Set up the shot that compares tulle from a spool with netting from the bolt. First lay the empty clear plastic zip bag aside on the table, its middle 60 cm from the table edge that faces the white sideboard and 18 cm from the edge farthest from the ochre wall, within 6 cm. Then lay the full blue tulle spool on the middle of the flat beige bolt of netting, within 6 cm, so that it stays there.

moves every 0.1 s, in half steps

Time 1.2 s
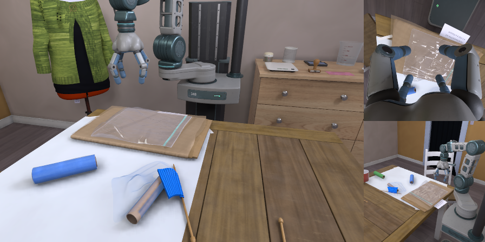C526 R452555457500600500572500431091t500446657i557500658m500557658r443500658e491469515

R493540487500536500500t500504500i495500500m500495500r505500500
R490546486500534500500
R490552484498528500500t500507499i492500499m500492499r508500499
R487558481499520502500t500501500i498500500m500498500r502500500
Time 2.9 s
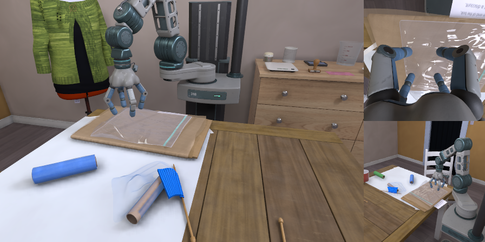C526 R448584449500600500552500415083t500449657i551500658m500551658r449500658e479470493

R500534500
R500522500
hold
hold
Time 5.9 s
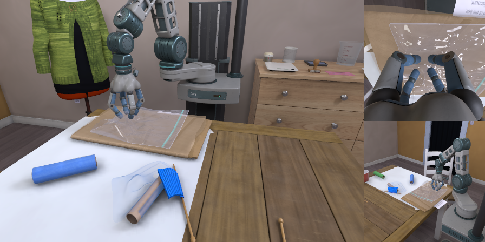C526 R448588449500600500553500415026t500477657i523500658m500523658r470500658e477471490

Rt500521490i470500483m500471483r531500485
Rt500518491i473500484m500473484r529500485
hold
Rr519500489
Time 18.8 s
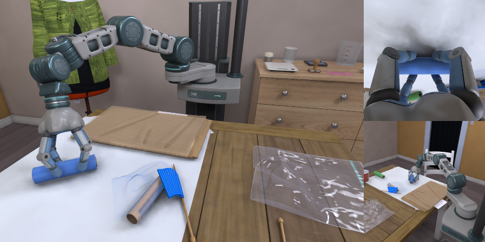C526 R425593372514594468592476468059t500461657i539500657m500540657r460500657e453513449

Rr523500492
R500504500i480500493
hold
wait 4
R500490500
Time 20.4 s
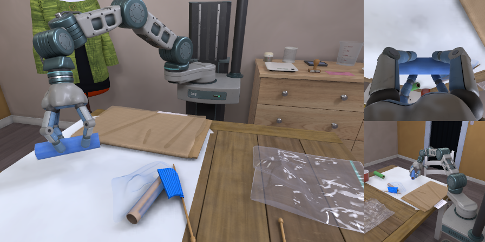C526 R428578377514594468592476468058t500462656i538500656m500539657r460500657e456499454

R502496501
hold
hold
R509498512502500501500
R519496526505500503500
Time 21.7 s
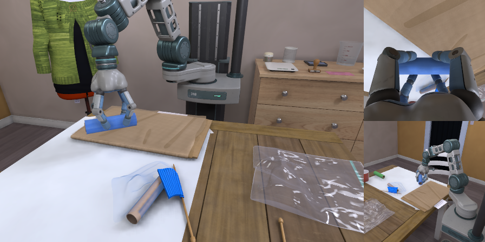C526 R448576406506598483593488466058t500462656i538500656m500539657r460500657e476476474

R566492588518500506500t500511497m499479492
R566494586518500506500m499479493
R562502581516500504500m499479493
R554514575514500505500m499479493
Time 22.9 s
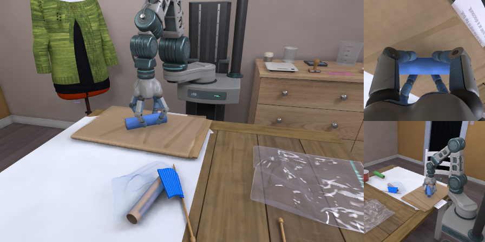C526 R470589437500600501594501465058t500462656i538500656m500539657r460500657e487470483

Rm498479492
R500500500m498479493
Rt500509497i485500495m499484495r517500494
Rt500503500i495500499m499495499r506500499
Rt500499500i501500500m500501500r499500500
Rt500497500i503500500m500503500r497500500
Rt500495500i505500500m500505500r495500500
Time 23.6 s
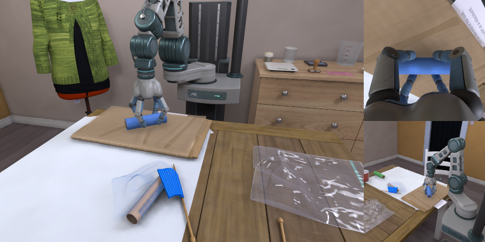C526 R470589437500600500594501465063t500459657i541500657m500542657r458500657e487470483

Rt500492500i508500500m500508500r493500500
Rt500491500i509500500m500508500r493500500
Rt500495500i505500500m500504500r496500500
R500498500t500499501i502500501
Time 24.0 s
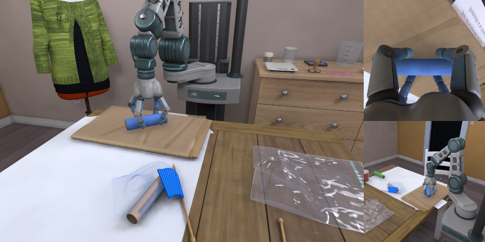C526 R470589437500600500594501465079t500451657i549500657m500549657r452500657e487470483

R500488500
R500474500
R500458500
R500448500t500494500i506500500m500506501r494500500
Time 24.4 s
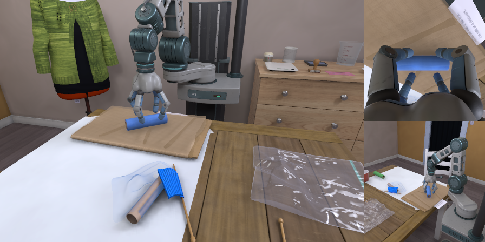C526 R470584437499600500594501465078t500452658i549500658m500549657r451500657e488469487

R500440500t500490500i510500500m500510501r490500500
R500438500m500509500
R500440500
R500444500
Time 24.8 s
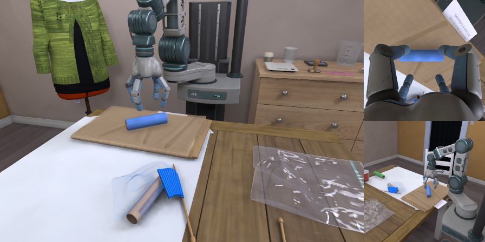C526 R470569437499600500594501465097t500442658i558500658m500558657r442500657e491468496

R500456498
R500470500
R500486500
hold
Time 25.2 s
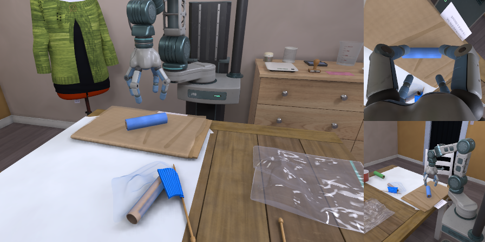C526 R470564438499600500594501465097t500442658i558500658m500559657r442500657e493468499

hold
hold
hold
hold
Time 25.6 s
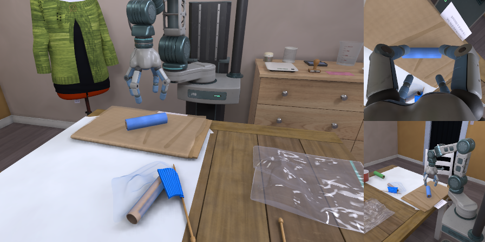C526 R470564437500600500594501465097t500442658i558500658m500559657r442500657e493468499

hold
hold
hold
hold
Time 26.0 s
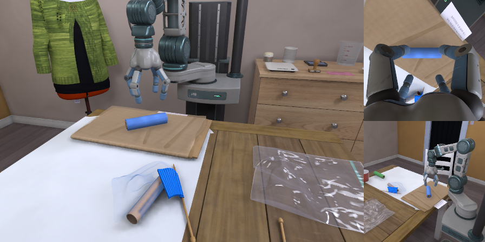C526 R470564437500600500594501465097t500442658i558500658m500559657r442500657e493468499

done
